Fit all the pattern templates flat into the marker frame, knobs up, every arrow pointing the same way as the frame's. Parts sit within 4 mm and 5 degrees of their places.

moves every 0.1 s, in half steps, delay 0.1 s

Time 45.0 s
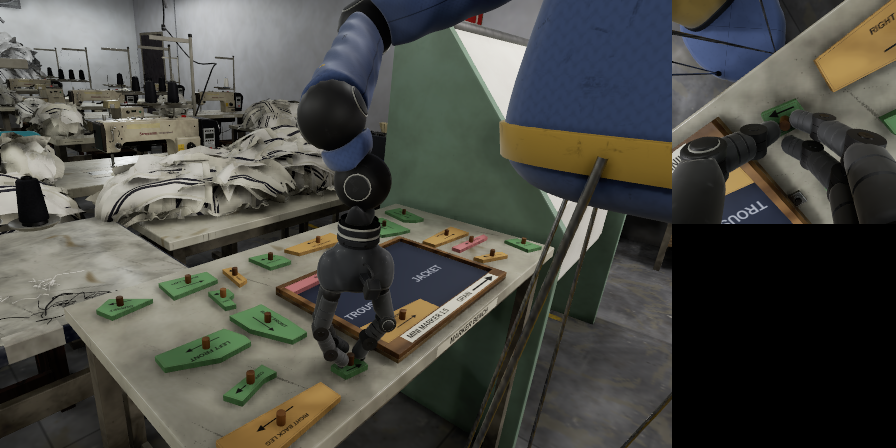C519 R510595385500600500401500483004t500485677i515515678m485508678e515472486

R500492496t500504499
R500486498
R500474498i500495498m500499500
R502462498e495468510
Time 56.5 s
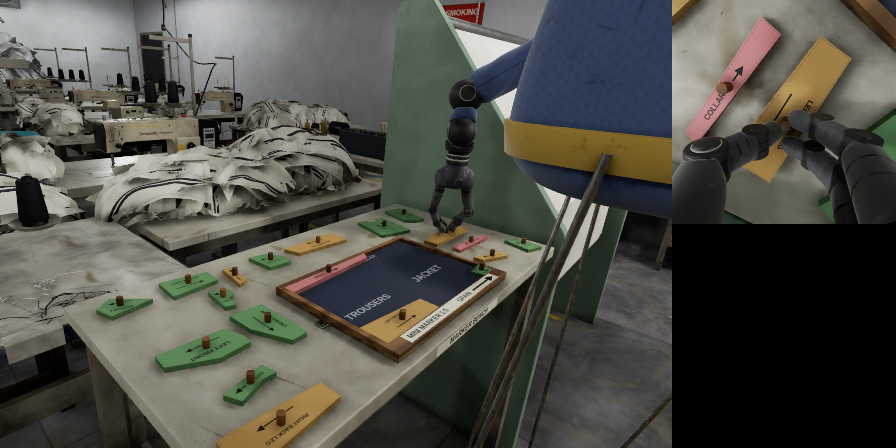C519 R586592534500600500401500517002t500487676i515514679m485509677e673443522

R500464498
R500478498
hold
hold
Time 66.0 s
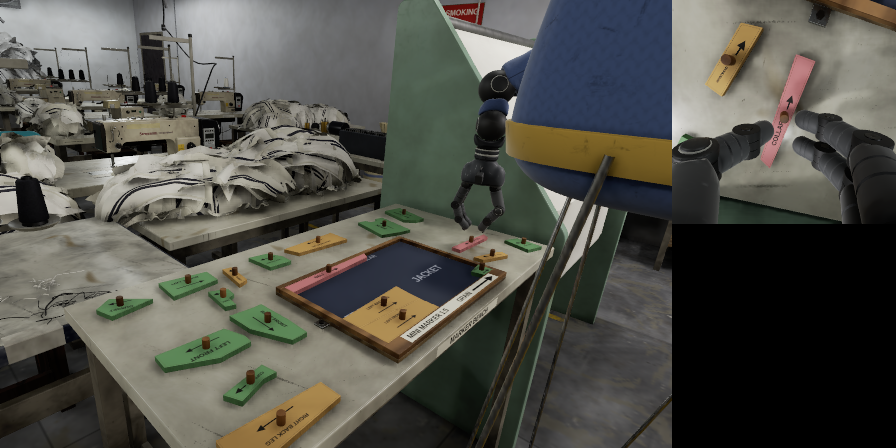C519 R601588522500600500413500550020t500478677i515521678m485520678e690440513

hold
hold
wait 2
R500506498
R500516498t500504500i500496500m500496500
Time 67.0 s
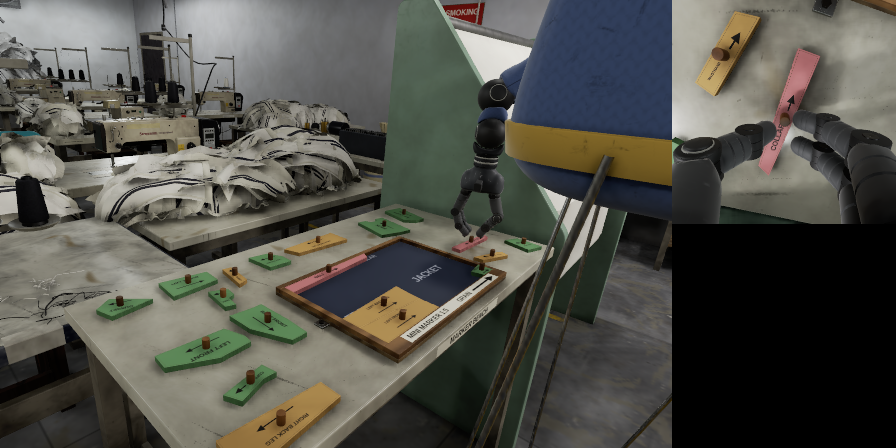C519 R601593522500600500413500550015t500481676i515518678m485518677e687441514

Rt500501500i500499500m500500501
R500500498m500499500
Rt500503500i500496500m500497500
Rt500504500m500495500
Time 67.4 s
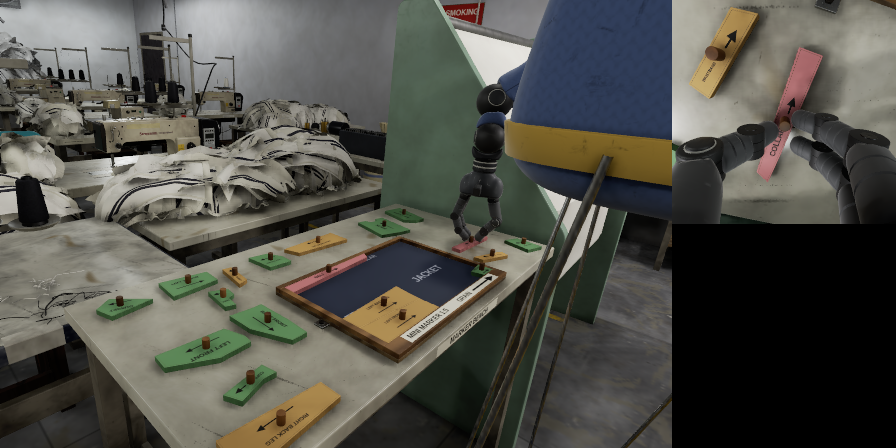C519 R601595522500600500413500550012t500482676i515517678m485518678e686441515

Rt500504500i500495500
Rt500504500i500495500m500495500
Rt500499500i500501500m500495500
Ri500501500m500495500
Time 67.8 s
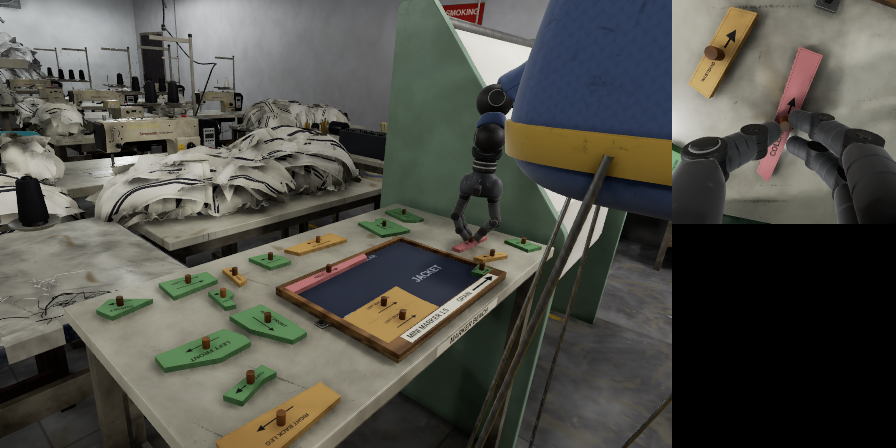C519 R601595523500600500413500550005t500486677i515513678m485513678e686441515

Rt500501500i500498499m500498500
Rt500504499i500495499m500499499
Rt500505499
R500490496m500499499
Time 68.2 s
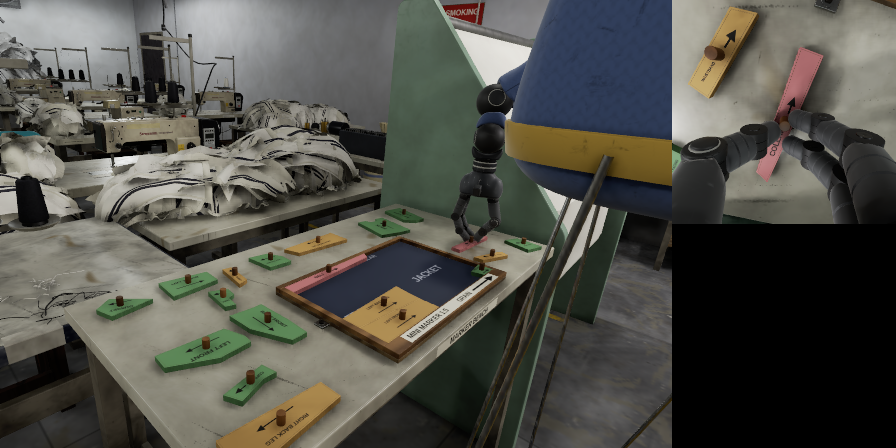C519 R601595523500600500413500550003t500486677i515513678m485509678e686441515

R500482496i500495498
R500472498t500504499
R500462498
R500460496
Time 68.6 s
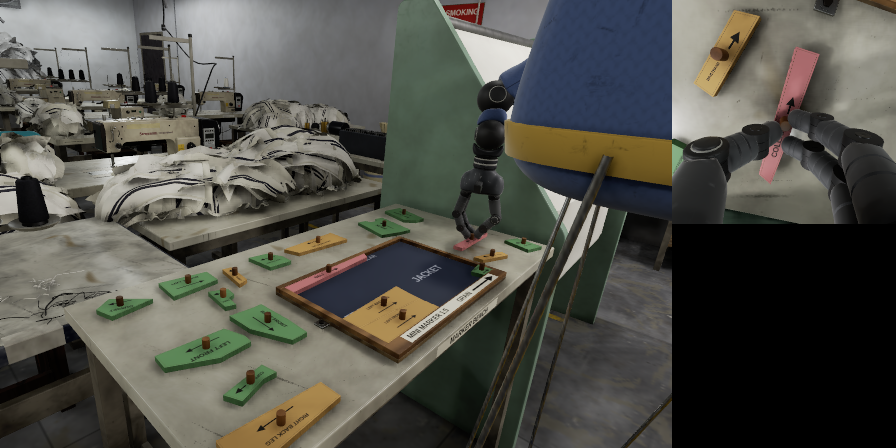C519 R601592523500600500413500550001t500487677i515513679m485508677e688440514

R500464496
R500478498
hold
hold
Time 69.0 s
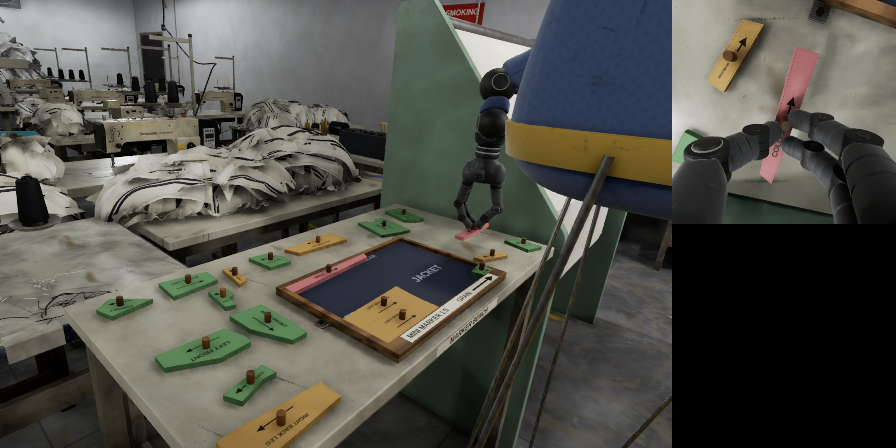C519 R601586522500600500413500550001t500487677i515513679m485508677e691439512

hold
hold
R496482496500496500500
R492470493500490500500
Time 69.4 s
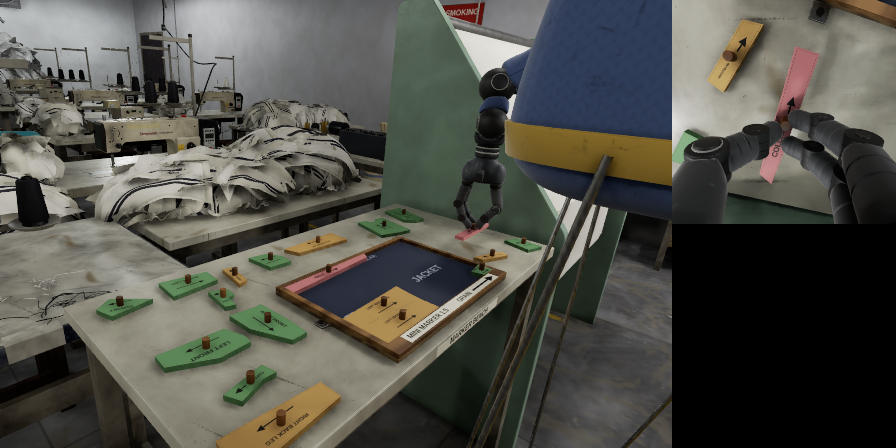C519 R601586523500600500413500550001t500487677i515513679m485508677e690439512

R485472491500478500500
R477480488500468500500
R473488488500462498500
R473494486500462498500
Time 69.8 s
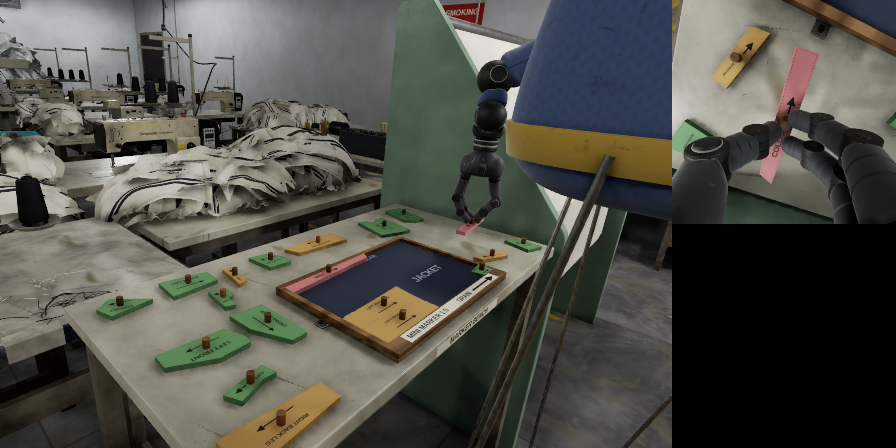C519 R598581521500600500407500536001t500487677i515513679m485508677e690438513

R473496486500462500500
R475496486500460500500
R475496486500460500500
R473498486500462500500
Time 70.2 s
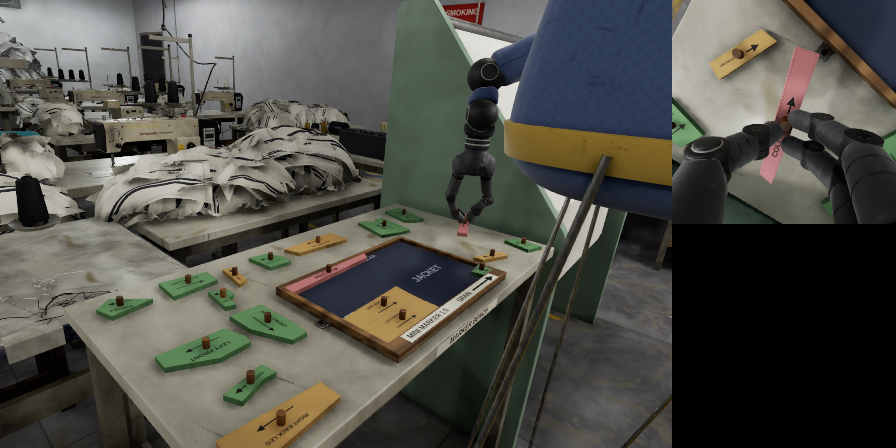C519 R592581519500600500400500507001t500487677i515513679m485508677e685440516

R473498486500462500500e475500514
R473496486500462500500e473498514
R473496488500462500500
R473496486500462502500
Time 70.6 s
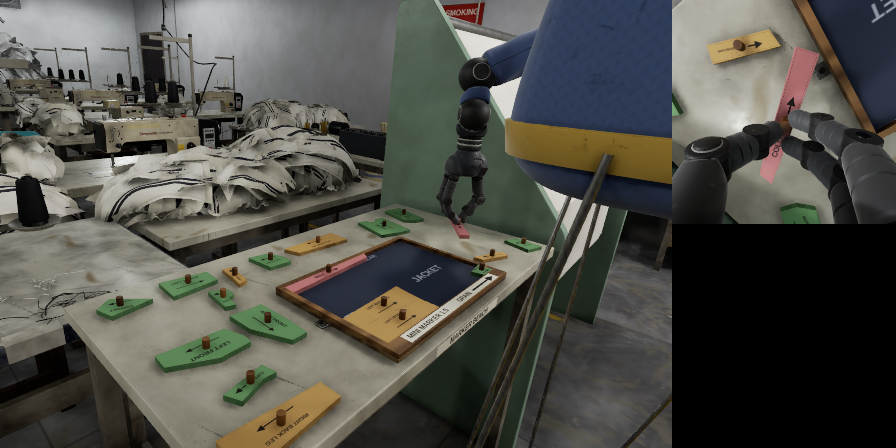C519 R586581517500600500402500478001t500487677i515513679m485508677e679440519

R475498486500462502500
R475496486502462500500
R473496486502462500500
R471496486500462500500
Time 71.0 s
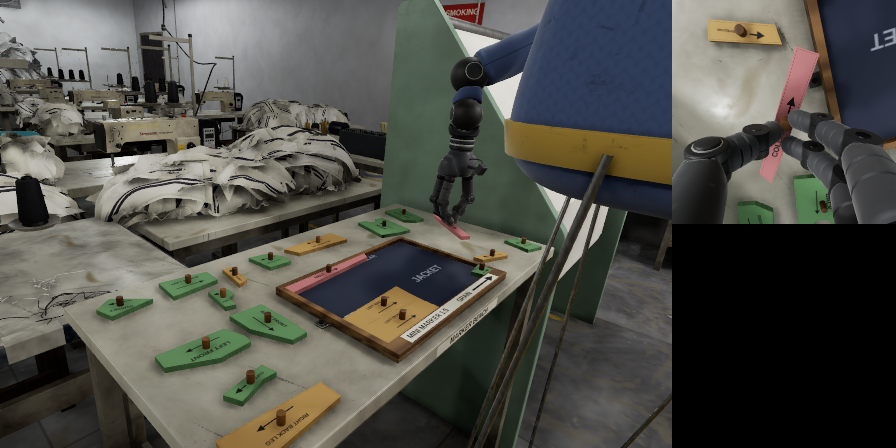C519 R580581514500600500413500451001t500487677i515513679m485508677e674441522

R471498486500460500500
R471496488500460500500
R475496486500462500500e473500510
R475496486500462500500e471494512
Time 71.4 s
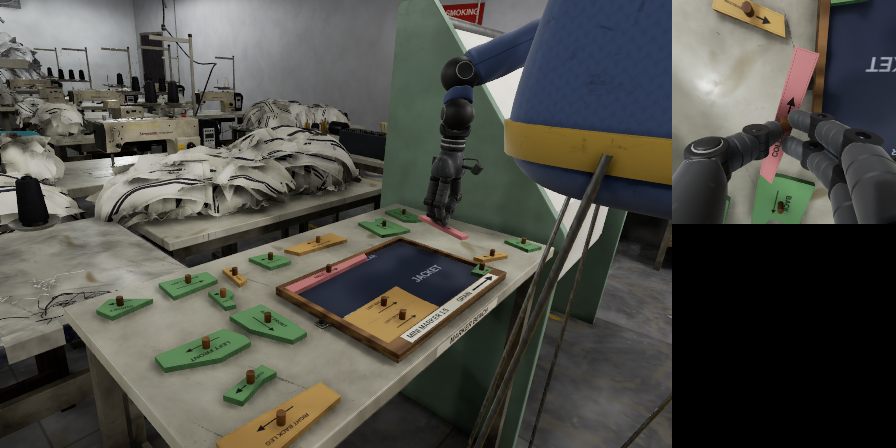C519 R574581512500600500431500428001t500487677i515513679m485508677e668442524

R473496486500462500500e471502510
R473498486500462500500e473502510
R473498486500462500500e475500510
R473496488500462500500
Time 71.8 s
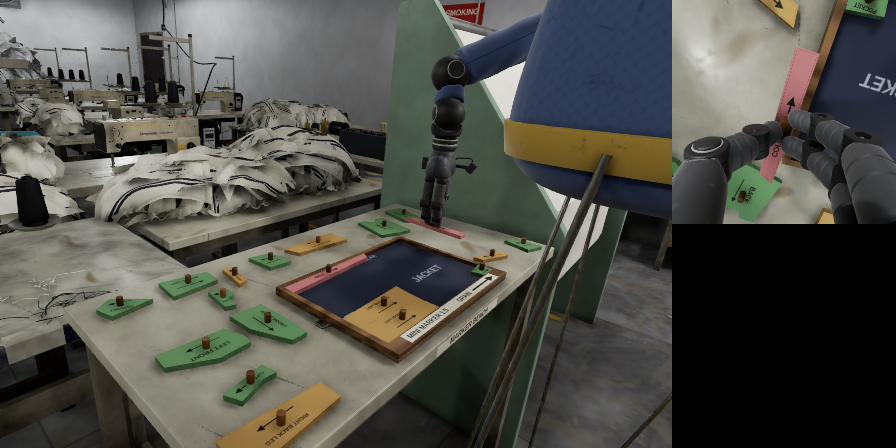C519 R568581510500600500454500411001t500487677i515513679m485508677e661442527

R473496486500460500500
R473498486500460500500
R473496486500462500500
R473496486502462500500
